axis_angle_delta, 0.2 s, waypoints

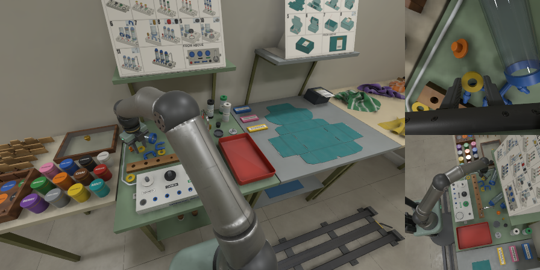R 578 279 40, 0 0 -100, 64 -77 0, 37. Base. Camera 12 128 603, 70 -20 -69, -28 -96 0

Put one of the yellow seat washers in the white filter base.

position: -3.2 -2.0 3.1; rotation: 0.00 0.00 -1.00 1.5; gripper: 3.5
base: 0.0 0.0 0.0
